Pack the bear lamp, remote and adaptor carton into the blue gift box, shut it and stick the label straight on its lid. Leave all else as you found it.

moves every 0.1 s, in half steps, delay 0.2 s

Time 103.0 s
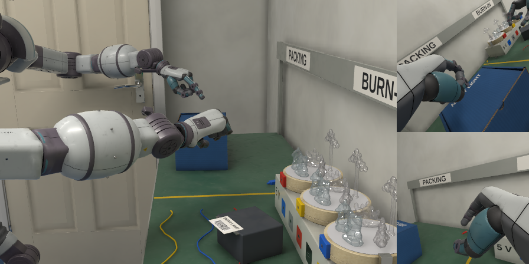C514 R507584543525560576585448513019t521530653i523584655m509554593e381554426 L487579670532593480425538554000t544404617i540363649m507450581e352549750

R482526403482516480500t500501500i500499500m500500501 L520506531502526502500
R483528405480514483500t500502501i500501501m500500501 L520510531502526504500
R490524402480512485500t500499501i500501501m500500501 L521510529503524504500
R494520401477508489500t500510498i501489497m500500497 L521512529504524502500
R498516401474506495500t500501500i500501500m500500499 L520512531504524502500
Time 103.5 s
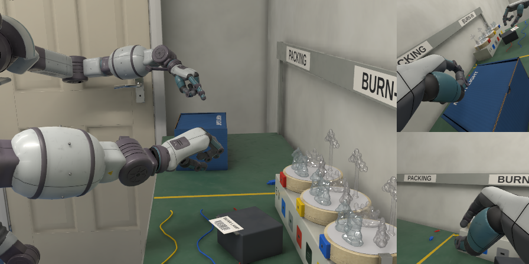C514 R502591516547564561575435510012t522535653i523580655m509554593e365547418 L492580678525593474439536570000t544404617i540363649m507450581e360555746

R501510405472504499500m500500501 L520512531502524504500
R506508420476504501500 L517512524502520504500
R506506436479502504500 L516510520502516502500
R506506446481500504500 L512510518504512502500
R506500450483500504500 L510506515502510502500
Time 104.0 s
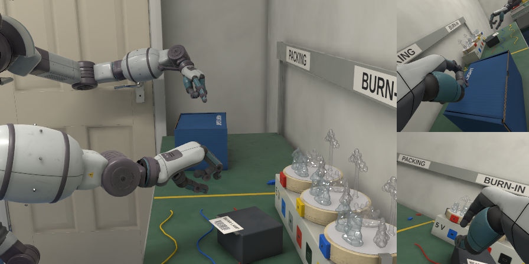C514 R503595492552573544573435521011t522536653i524580655m509554593e359538415 L496584685517594471454534582000t544404617i540363649m507450581e371560740

R504502466487500505500 L507506511502508502500
R503500474490500503500 L507506509502508500500
R503500478490500503500 L507506509502506500500
R505500476490500503500 L505506509502506500500
R505500478492500503500 L505504509502506500500
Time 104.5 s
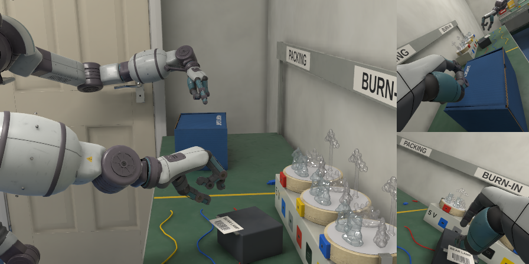C514 R504596481550580535575441529011t522536653i524581655m509554593e359530414 L498585689514595471461532586000t544404617i540363649m507450581e376561737

R503502478492498503500e508478501 L505504507500506502500
R503502478491498505500e506478501 L505506507500506502500
R505502476491500505500e510478501 L507508509502508500500
R505502476489500505500 L507508511502508500500
R505502474490500503500 L507508511502508502500
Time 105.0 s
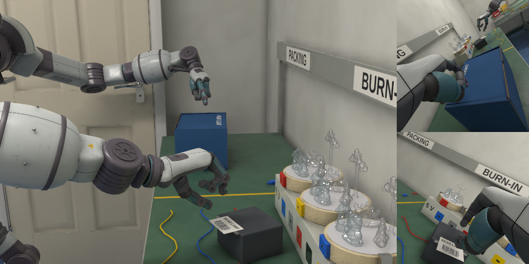C514 R505596475547584528577445534011t522536653i524581655m509554593e361524414 L500587691511595470466532589000t544404617i540363649m507450581e380561735

R505498476490500503500 L509504511502508502500
R502502484494500503500 L505504505
R503500494 L502502502500502500500
hold
hold
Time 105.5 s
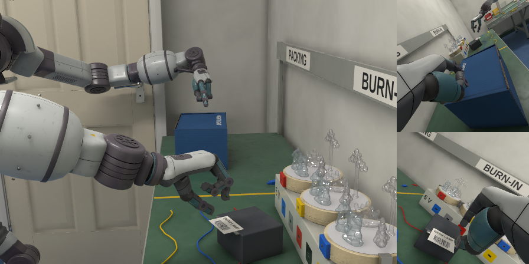C514 R506596469545587522578450538011t522536653i524581655m509554593e363518415 L501588693509595470471531591000t544404617i540363649m507450581e384562733

hold
hold
R498506500500500498500
R494510497502500496500
R491514493503500494500
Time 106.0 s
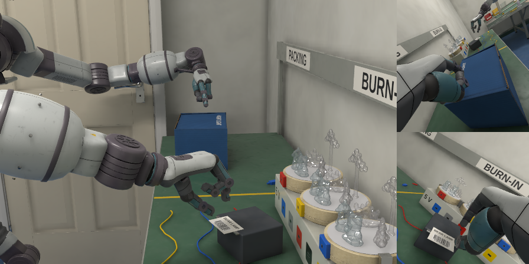C514 R506597469545586522578450538011t522536653i524581655m509554593e362519415 L501588693509595470472531591000t544404617i540363649m507450581e384562733

R493510493503500492500
R493512493503500494500
R493510493503500494500
R491512493503500492500
R489516493505498493500
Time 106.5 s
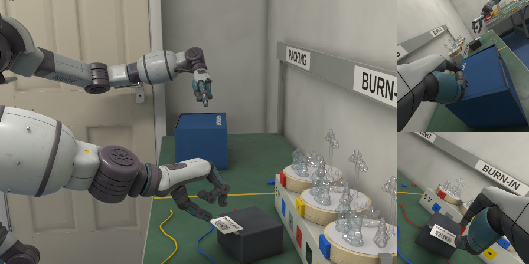C514 R504600468550583524575444536011t522536653i524581655m509554593e358526414 L501588693509595470472531591000t544404617i540363649m507450581e384562733

R489516491505500491500
R491516491505500491500
R489518493503500492500
R491516491503500490500
R489524491506500487500
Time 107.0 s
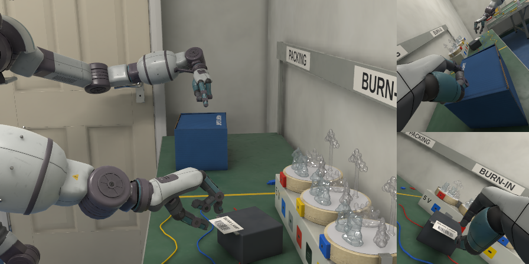C514 R501604466555579527570438535011t522536653i524581655m509554593e355531413 L501588693509595470472531591000t544404617i540363649m507450581e384562733

R489536491511500479500
R491540493513500475500
R495538493511502475500
R498524498508502483500
R500512500505500493500
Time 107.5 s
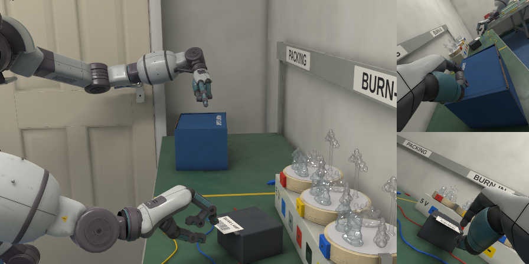C514 R499611464568565533558424529011t522536653i524581655m509554593e356537414 L501588693509595470472531591000t544404617i540363649m507450581e384562733

hold
hold
R502500500500500498500
R506504503503500490500
R511508505508500483500
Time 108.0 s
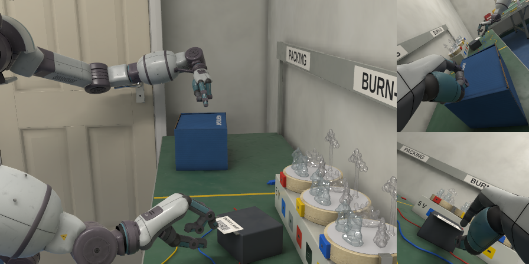C514 R500612464571561535555421527011t522536653i524581655m509554593e357538414 L501588693509595470472531591000t544404617i540363649m507450581e384562733

R517512508511500479500
R521512509511500477500
R523508511508500481500
R523506511506502487500
R523502511
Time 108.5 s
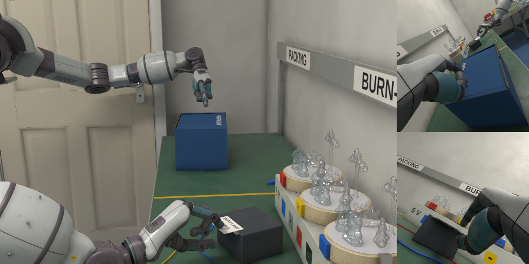C514 R504614466580545539541411520011t522536653i524581655m509554593e364547418 L501588693509595470472531591000t544404617i540363649m507450581e384562733

R519502510
R511500507500500500500
R504500502
hold
hold
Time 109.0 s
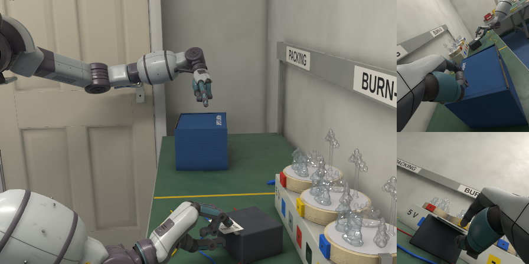C514 R508614468582543539538410519011t522536653i524581655m509554593e367550420 L501588693509595470472531591000t544404617i540363649m507450581e384562733

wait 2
Rt500503500i500497500
Rt500505500i500495500
Ri500495500
Rt499504500i500495500
Rt500504500i501495500
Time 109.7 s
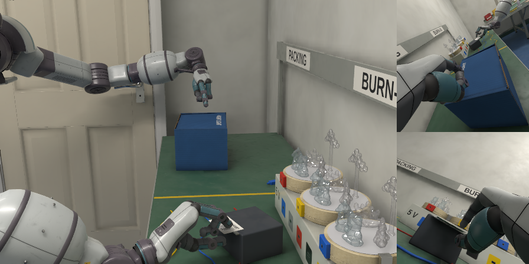C514 R508614468582543539538410519005t522540653i524576655m509554593e367550420 L501588693509595470472531591000t544404617i540363649m507450581e384562733

Rt500504500i501495500
Rt500504500i501495500
Rt500504500i501495500
Rt499504500i500495500
Rt500504500i499500500
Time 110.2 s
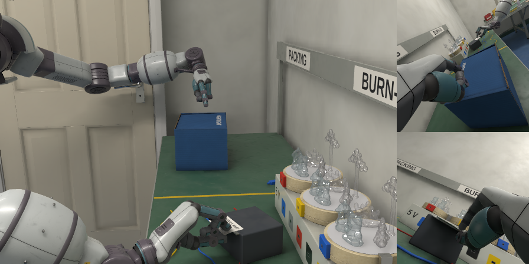C514 R508614468582543539538410519000t522546653i525569655m509554593e367550420 L501588693509595470472531591000t544404617i540363649m507450581e384562733

R502500500t500501500i500498499
Rt501508497i502488496m500500498
Rt502516493i504479492m500499496
Rt503522491i505474489
Rt502520492m500500496
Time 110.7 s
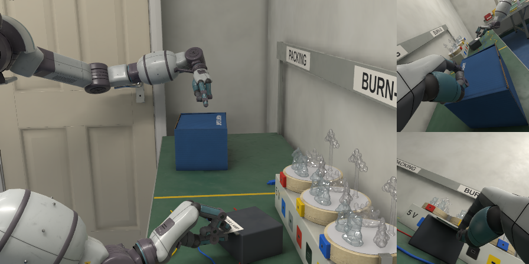C514 R509614468582542539538409519000t522550652i525567655m509554591e367550420 L501588693509595470472531591000t544404617i540363649m507450581e384562733

Rm500500496
R498504500i505475489m500500496 L500500498
Rm500500496
Rm500500496
hold
